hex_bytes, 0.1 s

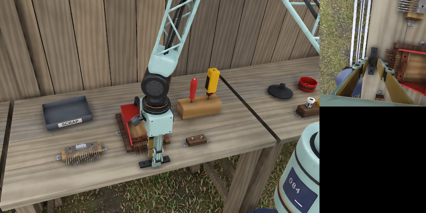R 6 788 706, 0 100 0, -31 0 95, 38. Base. Camera 825, 2 61 79, 100 -3 0

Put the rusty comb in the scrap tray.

7FF85A73B800800800D9C800800800
